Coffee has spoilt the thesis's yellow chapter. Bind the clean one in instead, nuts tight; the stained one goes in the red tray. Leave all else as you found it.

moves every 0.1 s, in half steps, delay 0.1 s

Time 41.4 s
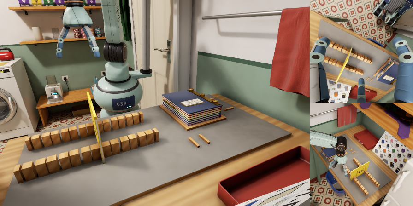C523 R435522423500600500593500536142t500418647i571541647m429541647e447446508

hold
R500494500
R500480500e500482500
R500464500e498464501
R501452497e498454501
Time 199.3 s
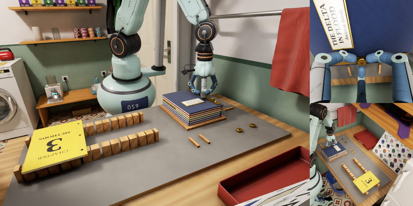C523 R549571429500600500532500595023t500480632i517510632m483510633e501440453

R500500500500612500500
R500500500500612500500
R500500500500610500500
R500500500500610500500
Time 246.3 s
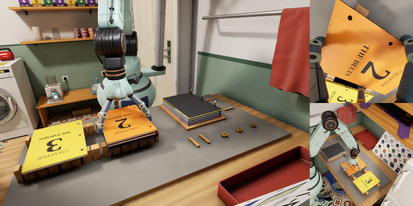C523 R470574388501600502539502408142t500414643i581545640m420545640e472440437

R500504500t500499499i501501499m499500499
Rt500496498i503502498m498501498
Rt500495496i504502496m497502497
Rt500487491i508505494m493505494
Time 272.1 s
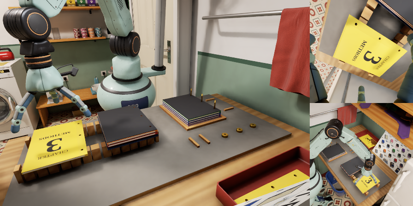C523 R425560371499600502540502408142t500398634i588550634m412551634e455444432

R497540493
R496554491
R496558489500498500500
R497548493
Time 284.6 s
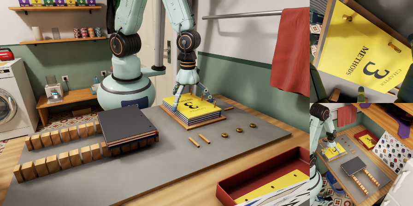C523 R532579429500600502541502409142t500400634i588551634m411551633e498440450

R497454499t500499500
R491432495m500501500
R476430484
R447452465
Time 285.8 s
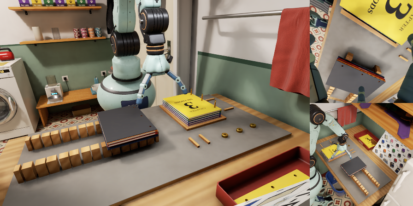C523 R499560408500600502540502408142t500398634i588551634m411552634e477432458

R415494443
R418496444499502503500
R427498451
R447498463
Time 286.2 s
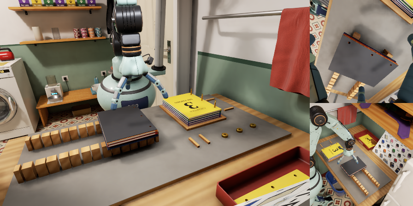C523 R481559396500600502539502408142t500398634i588551634m411552634e474433453

R465498477
R485500489
hold
hold
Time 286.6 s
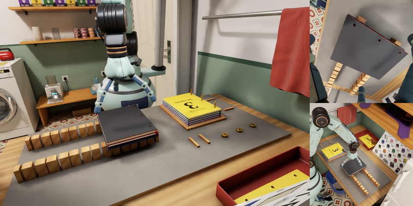C523 R472559391500600502539502408142t500398634i588551634m411552634e472434450

hold
R497516497
R493534494
R492546490
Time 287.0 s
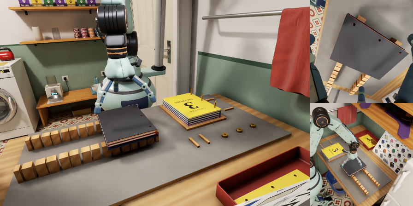C523 R472560390499600502539502408142t500398634i588551634m411552634e472434449

R492548490
R493540494
R497532499
R498528501
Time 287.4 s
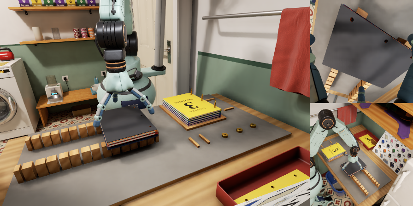C523 R471570389499600502539502408142t500398634i588551634m411552634e472438441

R500524500
R500514500
hold
hold
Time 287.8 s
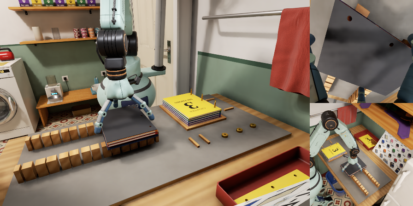C523 R470575389499600502539502408142t500398634i588551634m411552634e472440437

Rt500508506i495497504m504497502
Rt500514510i489494509m509494507
Rt500514509m509495507
Rt500512507i488493508m511494508
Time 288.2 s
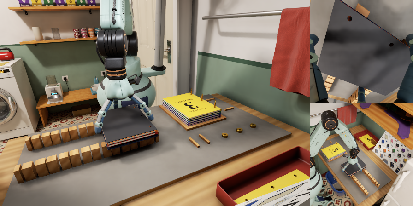C523 R470574389499600502539502408142t500405639i585549637m415549636e472440437

Rt500499499i496498502m502499501
Rt500500499i492496504m506497503
Rt500504501i488494506m511495505
Rt500506502i487493506m512494506
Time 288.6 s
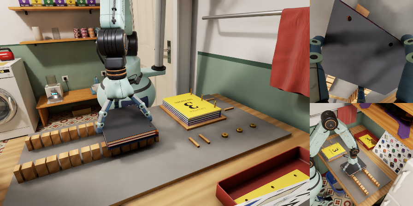C523 R471574389499600502539502408142t500411642i581546640m417547639e472440437

Ri487494506
hold
Ri487495506
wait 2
R500496500500500500500
R500488500497500499500
R500480500i487496506
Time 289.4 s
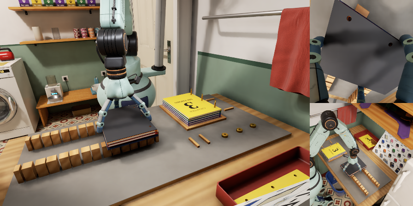C523 R471574389500600501539501408142t500413643i580544641m418545639e472440437

R500474500i488496505m512497505
R500472500
R499472498
R499482498
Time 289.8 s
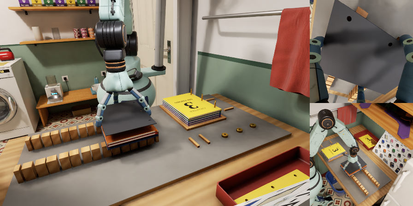C523 R471568389500600500539500408142t500413643i580544641m418545639e472437442

R500492500
hold
hold
R515500511
R532500522
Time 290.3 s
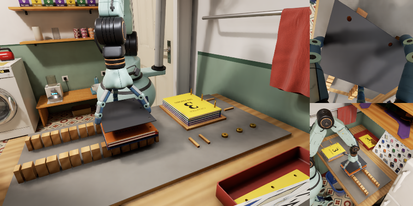C523 R471566389500600500539500408142t500413643i580544640m418545639e472437444

R553500535i488497506m512497506
R568500546500498500500
R579500553
R582500556
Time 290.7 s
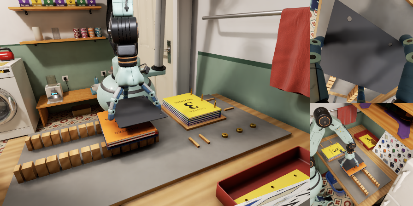C523 R481567396499600500540501408142t500413643i580545641m418546639e475435448

R582500556501498497500i487497505
R583500558m513496506
R582498556
R582500556
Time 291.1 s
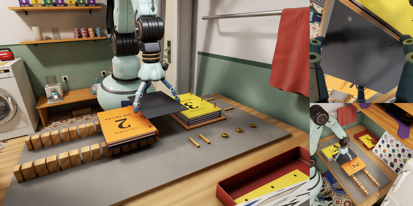C523 R499567407499600500541500409142t500413643i580545641m418546639e479433454

R584500555501498497500
R582500556
R581500554
R578500551
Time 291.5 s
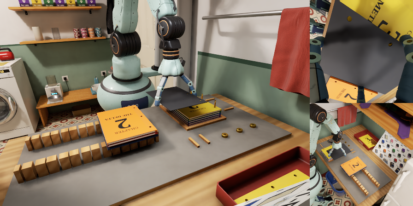C523 R517566419500600500541500409142t500413643i580545640m418546639e483433456

R562502542503498497500
R544506530
R526516518
R514520507m513497505
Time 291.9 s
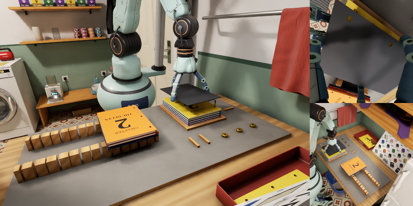C523 R531567428500600500542500409142t500413643i580545640m418546639e488434457

R505514502
R501506502500500500500
Rm513497506
hold
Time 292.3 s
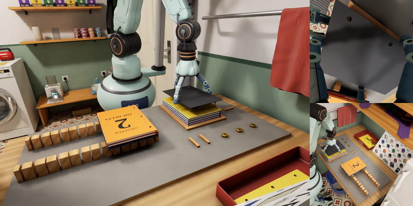C523 R533570429501600501542501409142t500413643i580545640m418546639e491436455

hold
R500502500500502500500
R500506500500504500500
R500510500t500503501
R500510500
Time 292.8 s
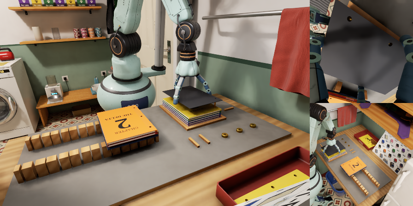C523 R532571429501600501541501409142t500413643i580545640m418546639e492436455

R500510500
R500510500
R500510500
R500510500
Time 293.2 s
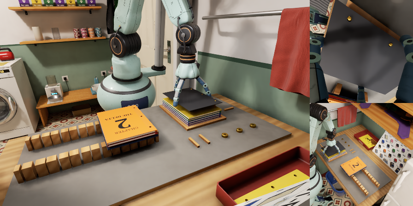C523 R533573429500600501541501409142t500413643i580545640m418546639e493437454

R500510500i487498505
R500510500t500502501m514496506
R500510500
R500510500
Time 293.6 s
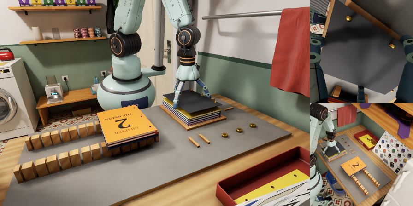C523 R533575429501600501541501409142t500413643i580546640m418546639e495438453

R500510500i487497505
R500510500
R500510500
R500508500
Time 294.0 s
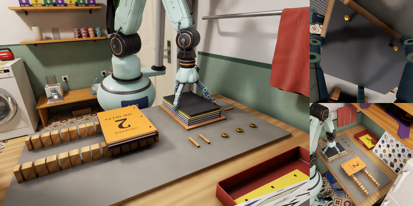C523 R533578429501600501541501409142t500413643i580546640m419546639e497439451

R500506500m514497506
hold
hold
hold
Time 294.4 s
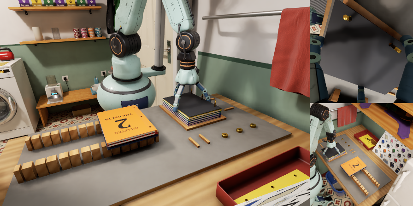C523 R532579429501600501541501409142t500413642i581545640m418546639e498440451

Rt500501500i494498503m507498503
Rt500501500i500500501m500500501
Rt500498498i502501498m498501498
Rt500496497i503502497m497502497
Rt500488492i507505494m493505494
Rt500488493i508506494m492506494
Ri505504496m496503497
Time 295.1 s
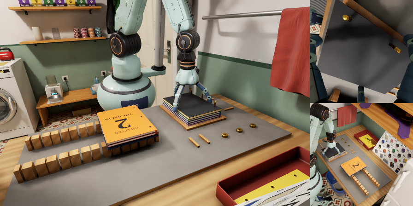C523 R533579429501600501541501409142t500405637i586549636m413549635e498440450

Rt500496498i501501499m500501500
R500490500t500498499
R500472500
R497448499m501499501
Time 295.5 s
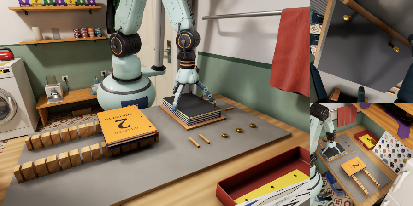C523 R533577429501600501541500409142t500398633i589551634m411551633e497439451

R491428495
R471432481
R442458461
R421480447501502502500
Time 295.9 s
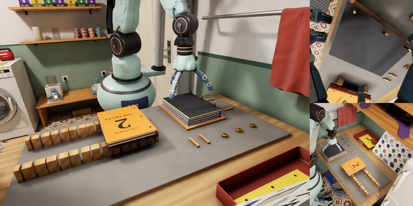C523 R528564427501600501541500409142t500398633i589551634m412551634e486433458

R415490443
R416494445501500502500
R413496444
R415496443500500504500
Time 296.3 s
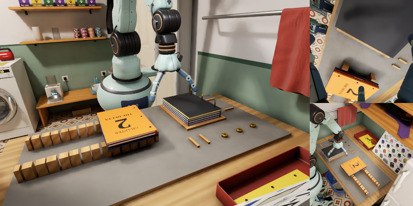C523 R510561415501600502540501408142t500398633i589551634m412551634e479431459

R413496442
R413496444
R415496443501502502500
R418496444
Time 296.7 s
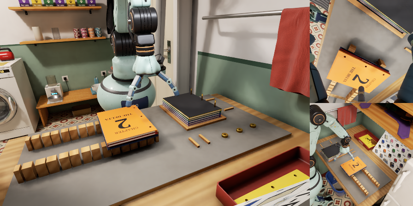C523 R491560403501600502540502408142t500398633i589551634m412551634e476432457

R419496446
R430498454500500504500
R448500467
R470500479
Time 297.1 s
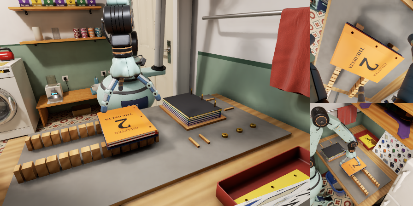C523 R475559393500600503539503408142t500398633i589551634m412551634e473433451

R487500490
hold
hold
hold
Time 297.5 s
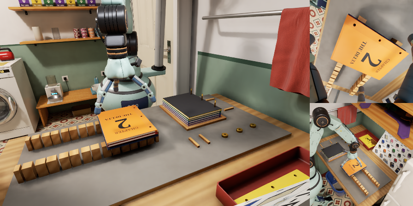C523 R472559391499600503539503408142t500398633i589551634m412551634e472434449

R497516497
R493532494
R490544491
R490548491
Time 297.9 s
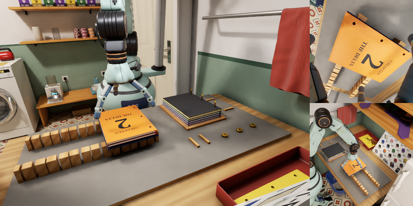C523 R471564390499600503539503408142t500398633i589551634m412551634e472435446

R493540494
R497530499
R500526500
R500524500
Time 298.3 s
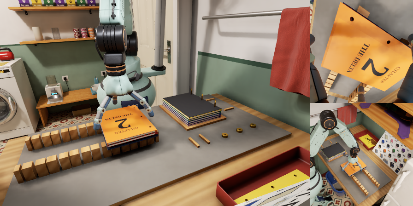C523 R470572389499600503539503408142t500398633i589551634m412551634e472439439

R500514500
R500504500
hold
hold
Rt500513509i490494508m510495507
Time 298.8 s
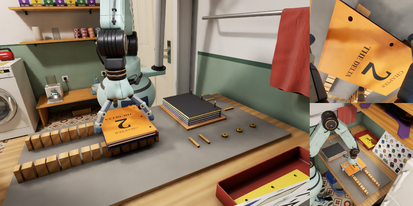C523 R470575389499600503539503408142t500398633i589551634m412551634e472440436

hold
Rt500513509i491495507m509495507
Rt500510506i497498502m502499502
Rt500499499i494497503m505497503
